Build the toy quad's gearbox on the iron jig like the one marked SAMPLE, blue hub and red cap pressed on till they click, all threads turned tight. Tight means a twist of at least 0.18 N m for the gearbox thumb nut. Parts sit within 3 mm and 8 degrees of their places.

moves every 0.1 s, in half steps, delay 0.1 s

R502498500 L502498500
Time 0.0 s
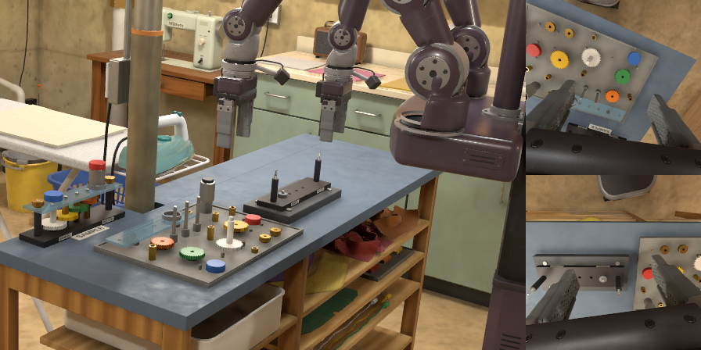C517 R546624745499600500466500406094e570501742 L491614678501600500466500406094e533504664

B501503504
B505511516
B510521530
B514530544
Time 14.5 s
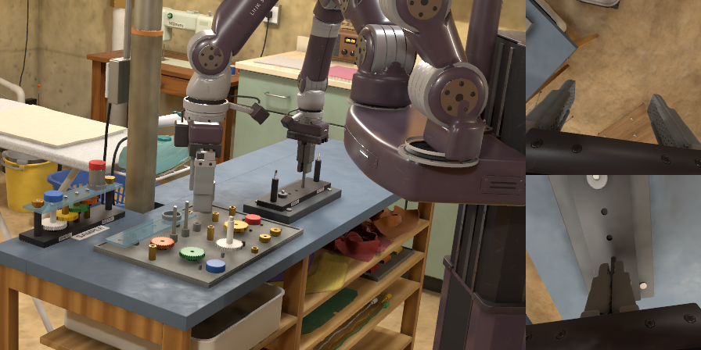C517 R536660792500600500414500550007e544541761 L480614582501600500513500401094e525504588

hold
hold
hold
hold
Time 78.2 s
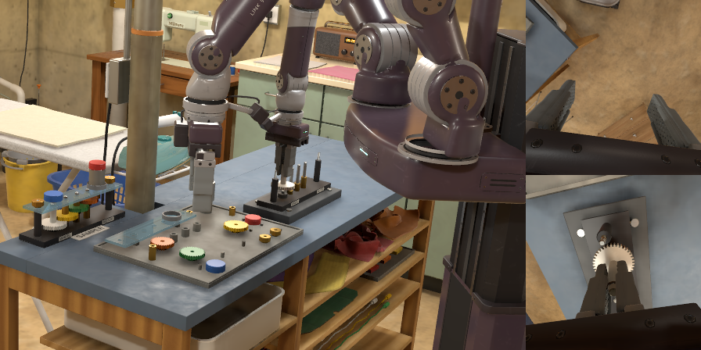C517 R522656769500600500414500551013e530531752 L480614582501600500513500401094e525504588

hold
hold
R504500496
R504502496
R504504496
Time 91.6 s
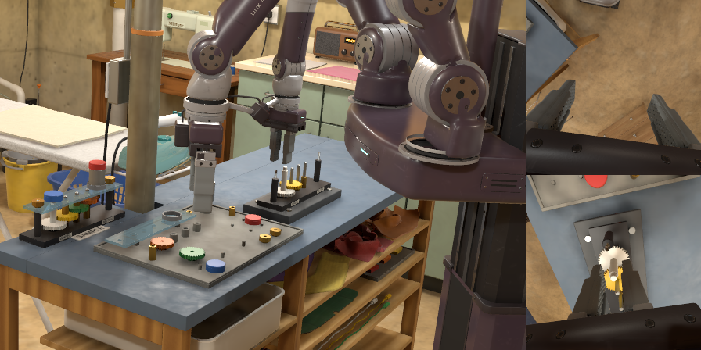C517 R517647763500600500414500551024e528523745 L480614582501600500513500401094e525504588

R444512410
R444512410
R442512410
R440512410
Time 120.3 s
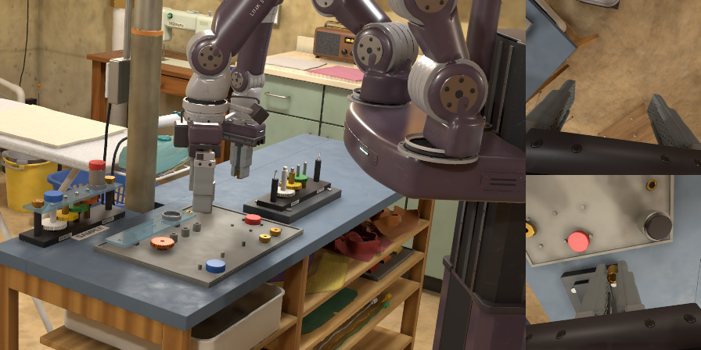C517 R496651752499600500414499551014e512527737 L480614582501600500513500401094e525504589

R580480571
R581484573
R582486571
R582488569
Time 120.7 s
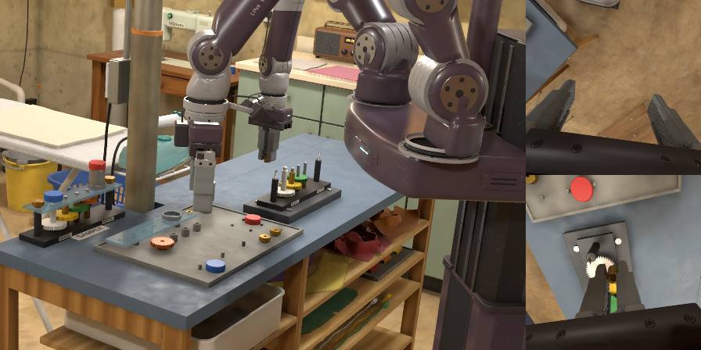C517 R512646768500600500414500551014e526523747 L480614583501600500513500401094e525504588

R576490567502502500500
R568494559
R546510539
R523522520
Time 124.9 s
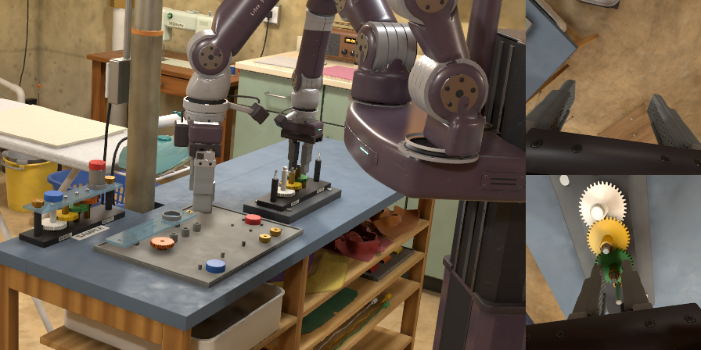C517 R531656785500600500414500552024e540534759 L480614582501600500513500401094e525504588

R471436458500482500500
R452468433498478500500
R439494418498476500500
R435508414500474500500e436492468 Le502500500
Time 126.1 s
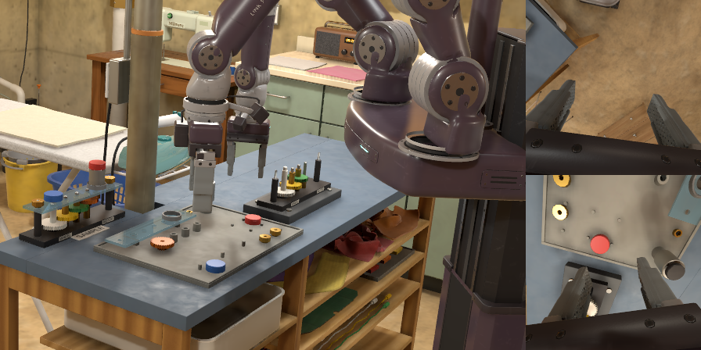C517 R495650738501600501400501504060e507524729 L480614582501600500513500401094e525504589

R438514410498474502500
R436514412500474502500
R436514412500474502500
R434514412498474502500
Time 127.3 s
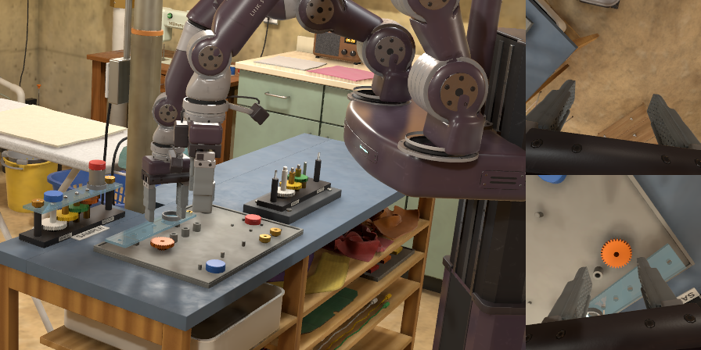C517 R456661686501600500412501453060e487541686 L480614582501600500513500401094e526504589

hold
hold
hold
hold
hold
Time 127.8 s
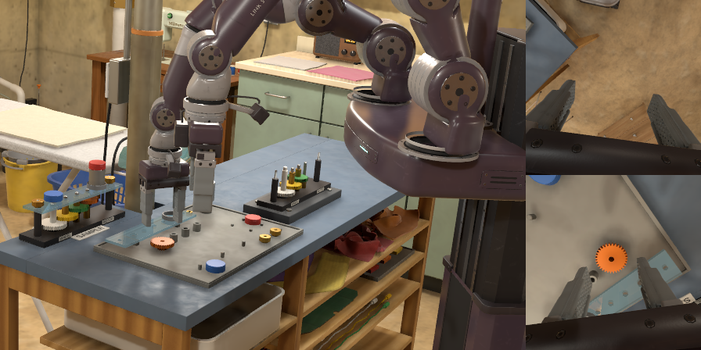C517 R455662684500600500413500451060e486542685 L480614582501600500513500401094e526504589

R502500502
hold
R502498502
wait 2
R504516500
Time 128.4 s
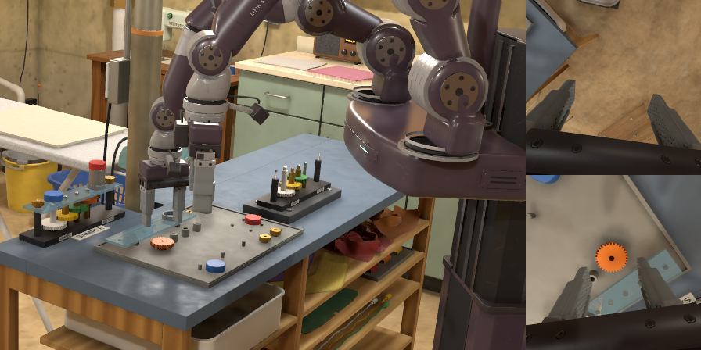C517 R455662685500600500413500451060e486542686 L480614582501600500513500401094e526504589

R506536500
R506544500
R504544500
R502534500
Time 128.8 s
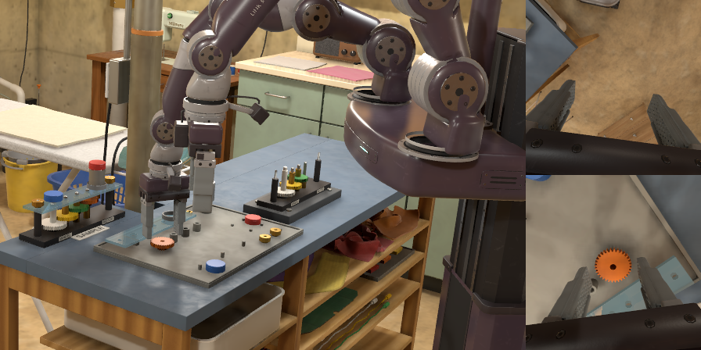C517 R456670685500600500413500451060e485548686 L480614582501600500513500401094e526504589

R502522500
hold
R502500500
hold
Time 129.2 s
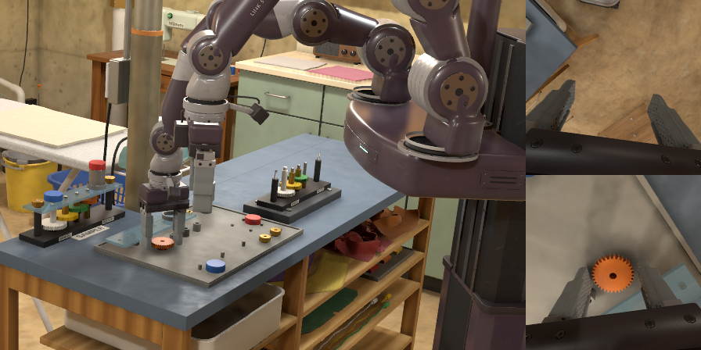C517 R456675685500600500413500451060e484554686 L480614582501600500513500401094e526504589

R502498500500500500460
R502498500500500500460
R502498500500500500460
R502498500500500500490
R502498500500500500490
R502498500500500500490
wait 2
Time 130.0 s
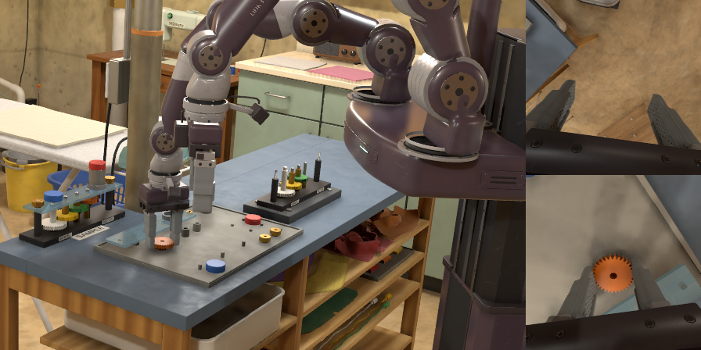C517 R456675685500600500413500451046e484554686 L480614582501600500513500401094e526504589

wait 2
R502474500
R504450502500502502500
R517434519500510500500
R532428538500516498500
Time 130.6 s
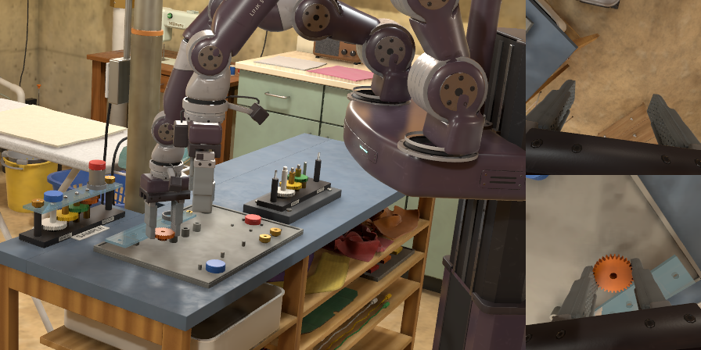C517 R456668686499600500412500453046e485548686 L480614582501600500513500401094e526504589

R548444559498520500500
R559464578500522500500
R565476586500522498500
R567480587500524498500
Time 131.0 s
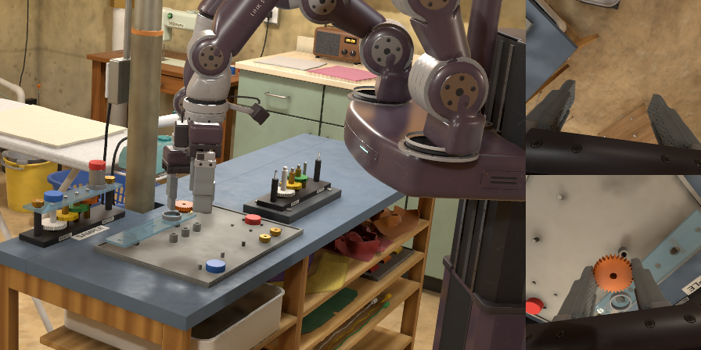C517 R467657700499600500406499467046e489535696 L480614582501600500513500401094e526504589

R567480585502524498500
R569480585502522498500
R567482585500522498500
R567482585500522498500
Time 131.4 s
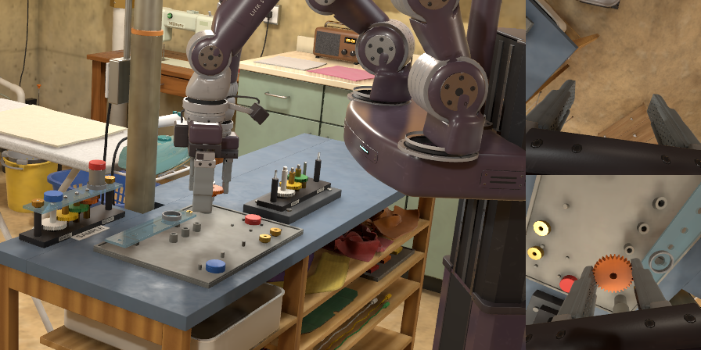C517 R481653719499600500401499484046e496528712 L480614582501600500513500401094e525504588

R567480587502522500500
R567480585500524500500
R567482585500524498500
R567482585502522498500
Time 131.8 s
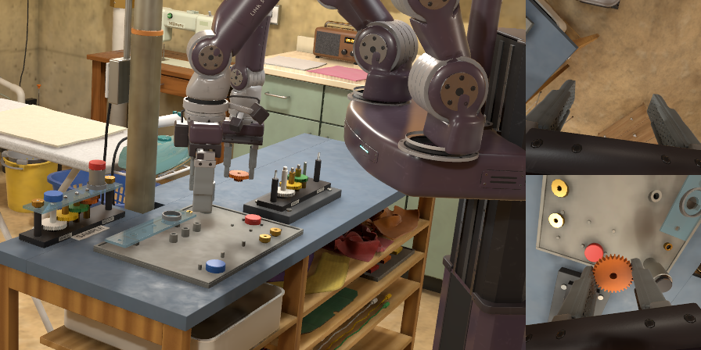C517 R495649738499600499400499502046e507524728 L480614582501600500513500401094e525504588

R567482585502522498500
R567480587500522498500
R567480587500522500500
R567480585502524500500
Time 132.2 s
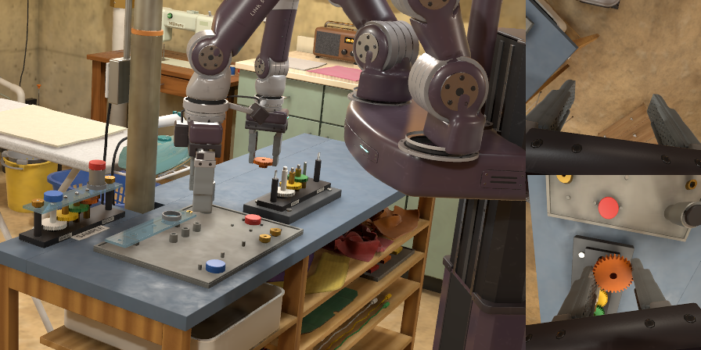C517 R510645757499600499402500518046e520521741 L480614582501600500513500401094e525504588

R567480585502524498500
R567480587502522498500
R567482587500522498500
R565486584500522498500
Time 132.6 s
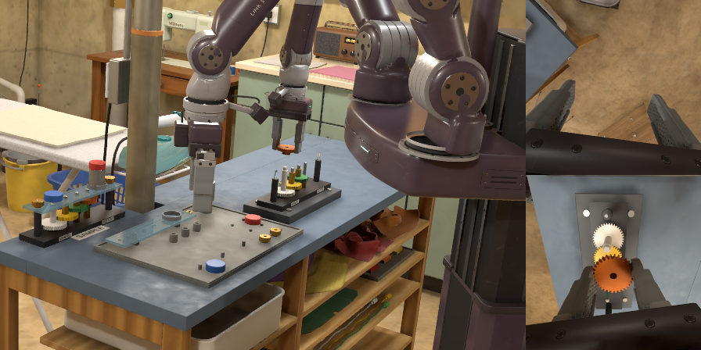C517 R524641777499600499406499535046e534520749 L480614582501600500513500401094e525504588

R559506574502522498500
R550526559502520498500
R530536536502512500500
R511536515502506500500
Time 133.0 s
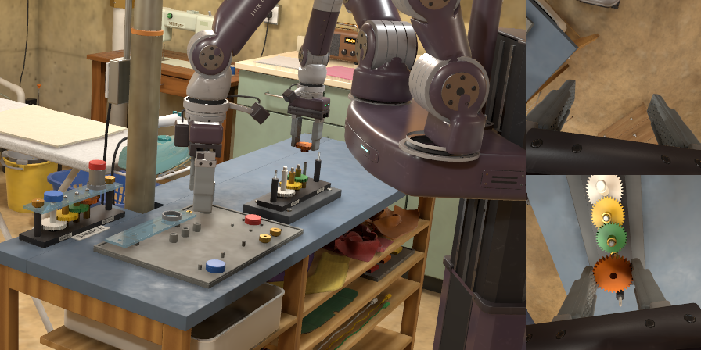C517 R535644791500600499413500549046e544526757 L480614582501600500513500401094e525504588

R504522502502504500500
hold
hold
hold
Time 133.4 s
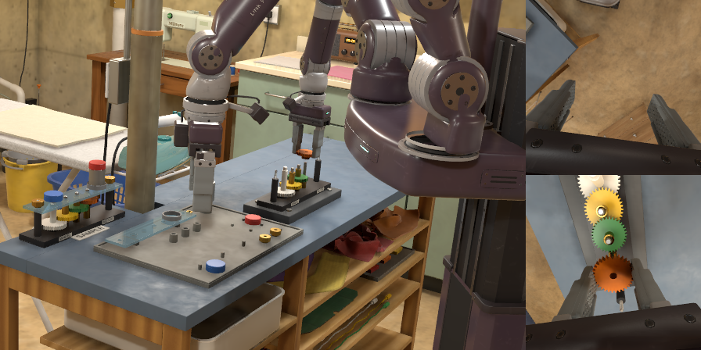C517 R536648792500600500414500551046e545530759 L480614582501600500513500401094e525504588

hold
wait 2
R500500498
R500504498
R502506498
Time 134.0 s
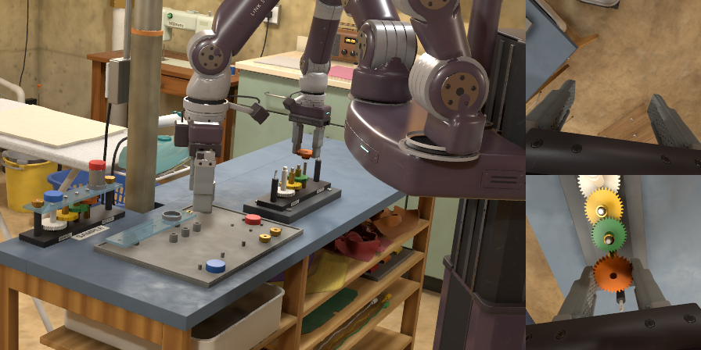C517 R536649793500600500414500551046e545531759 L480614582501600500513500401094e525504588

R502508498
R502510498
R502510498
R502508498
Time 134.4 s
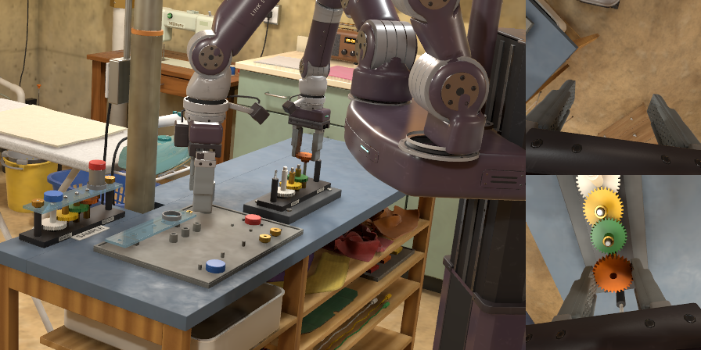C517 R536651793500600500414500551046e544532760 L480614582501600500513500401094e525504588

R502504498
hold
hold
hold
hold
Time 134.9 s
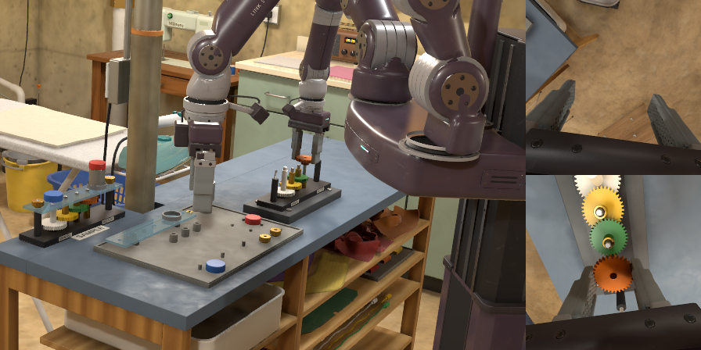C517 R536652792500600500414500551046e544534760 L480614582501600500513500401094e525504588

R502498496
hold
hold
hold
R502506498
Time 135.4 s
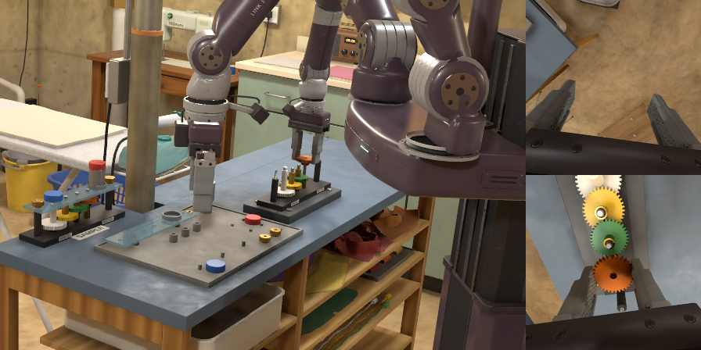C517 R536653792500600500414500551046e544534760 L480614582501600500513500401094e525504588

R502514498
R502520498
R502522498
R502520500
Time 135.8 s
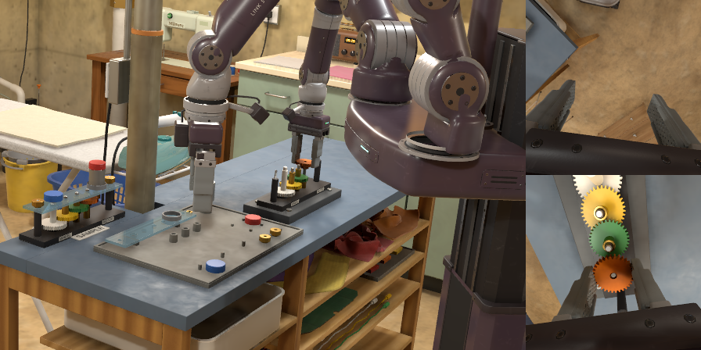C517 R536656792500600500414500551046e544536761 L480614582501600500513500401094e525504588

R502516500
R502512498
R500508496
hold
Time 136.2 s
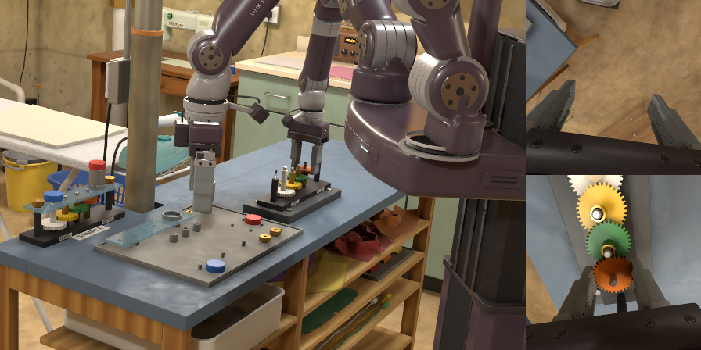C517 R536660792500600500414500551046e544540762 L480614582501600500513500401094e525504588

hold
R502498498
hold
R502498498500500500514
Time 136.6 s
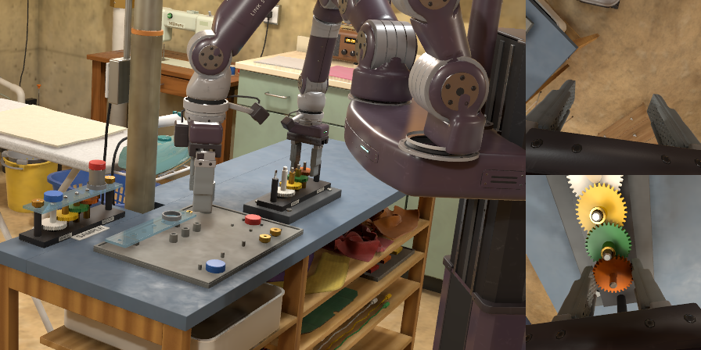C517 R536661792500600500414500551046e544541762 L480614582501600500513500401094e525504588

hold
hold
hold
R502494498
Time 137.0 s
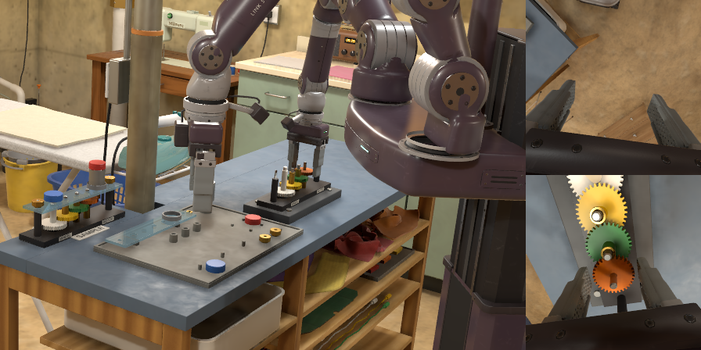C517 R536661792500600500414500551060e544541762 L480614582501600500513500401094e525504588

R502476498
R500454498500500498500
R493434491
R479426481500500500464
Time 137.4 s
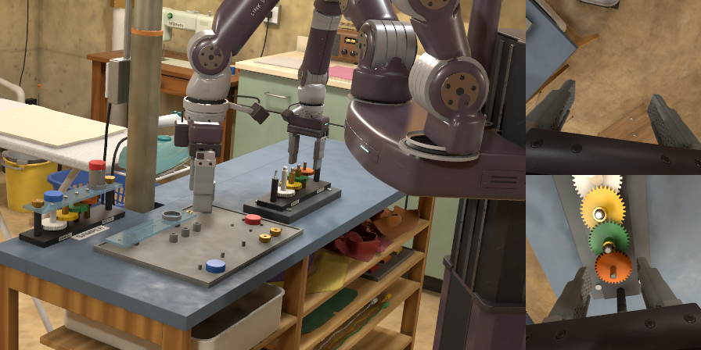C517 R535654792500600500414500551060e544536761 L480614582501600500513500401094e525504588

R454450461
R429480445500500500500
R418496439
R416502436
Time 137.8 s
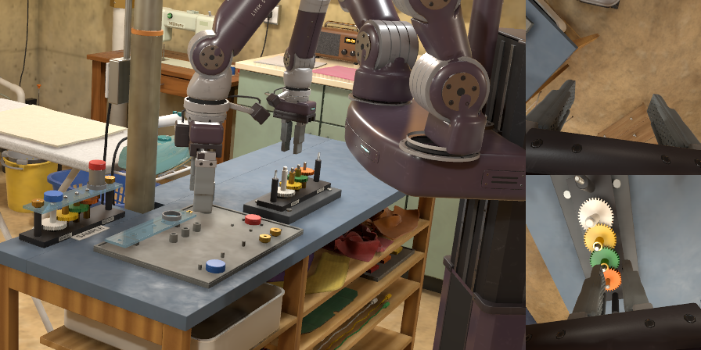C517 R523645783500600501414500551024e537526754 L480614582501600500513500401094e525504588

R416504434
R418504435
R420504435
R418504435
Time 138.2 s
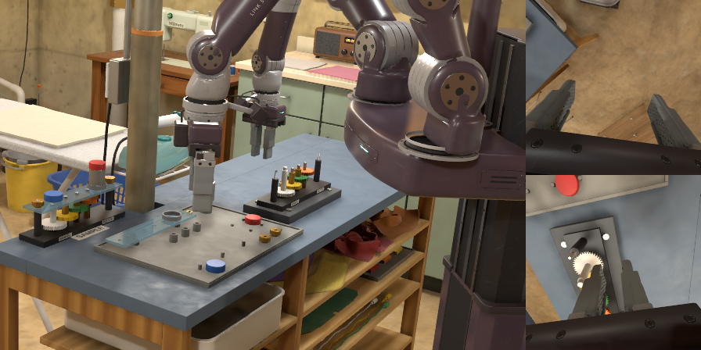C517 R505646769501600501414500551024e523525746 L480614582501600500513500401094e525504589

R416506434
R416506434
R418504437
R418504437
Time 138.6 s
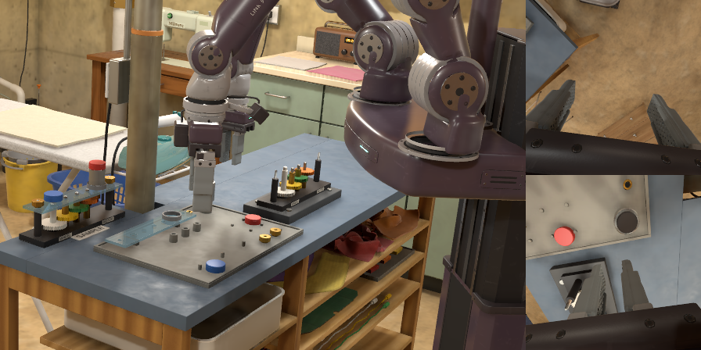C517 R486647755501600500414500551024e510527736 L480614582501600500513500401094e525504589

R420514435
R424526439500500500500
R443546456
R466562472
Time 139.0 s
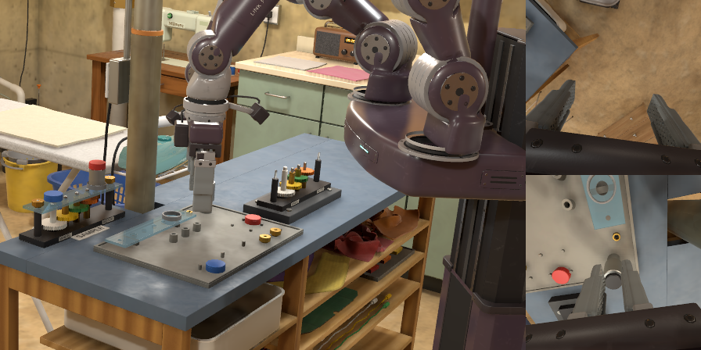C517 R468652743501600501414501551024e500533726 L480614582501600500513500401094e525504589

R487558485
R498542496
R502522498
hold
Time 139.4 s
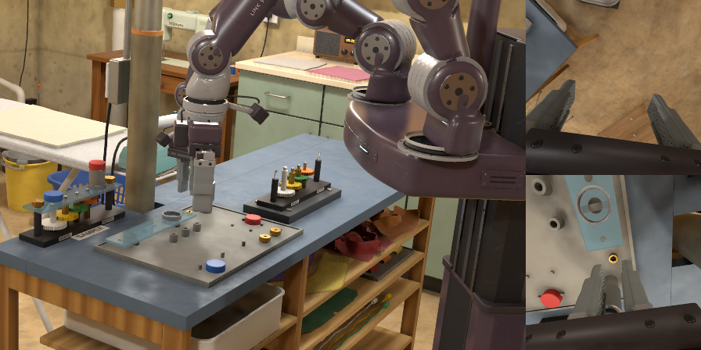C517 R465663740501600500414501551024e495544724 L480614582501600500513500401094e526504589

hold
hold
R504518500
R506536502
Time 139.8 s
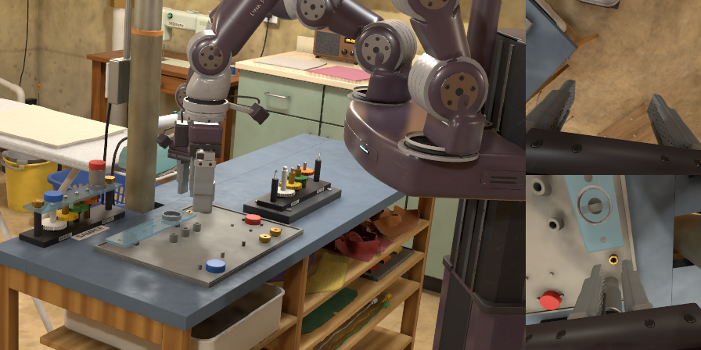C517 R465664740501600500414500551024e495545724 L480614582501600500513500401094e526504589

R504544502
R504544500
R504534500
R502520498
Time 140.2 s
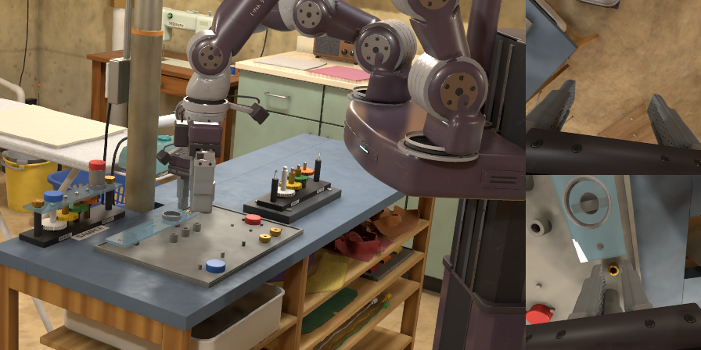C517 R466674741501600500414501551024e494554725 L480614582501600500513500401094e526504589

R502508498
hold
hold
R502498498500500502476
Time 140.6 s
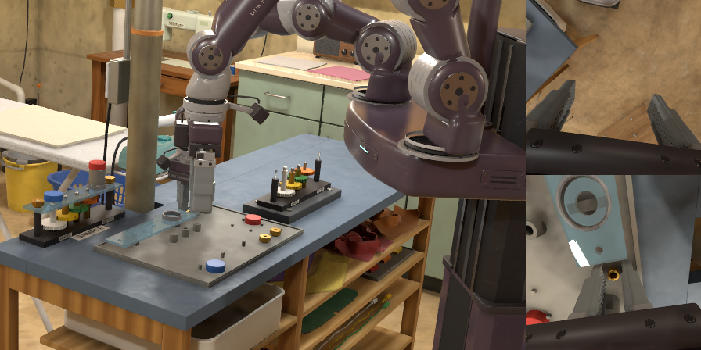C517 R466676741501600500414501551024e494557726 L480614582501600500513500401094e526504589

hold
hold
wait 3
R502474500
R502448500
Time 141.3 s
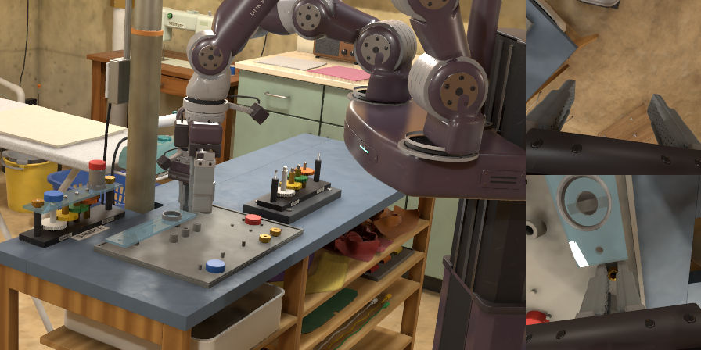C517 R466676741500600500414500551014e494557726 L480614582501600500513500401094e526504589

R502424498
R504408498500500500500
R517402509
R535410522
